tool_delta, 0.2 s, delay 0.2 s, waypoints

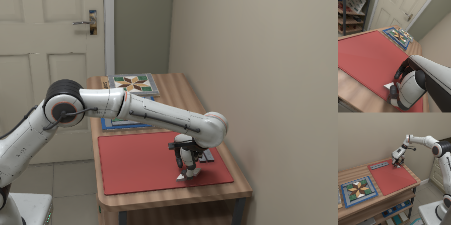R 102 861 1076, 0 100 0, -28 0 96, 12, tips 25 43 155, 24 91 157, 9 62 105, -14 57 94, -30 55 85. Base. Camera 891, 3 50 86, 100 -6 0

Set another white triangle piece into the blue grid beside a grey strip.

R499497505501500500501t500500500i500500500m500500500r500500500l500500500 B500500500
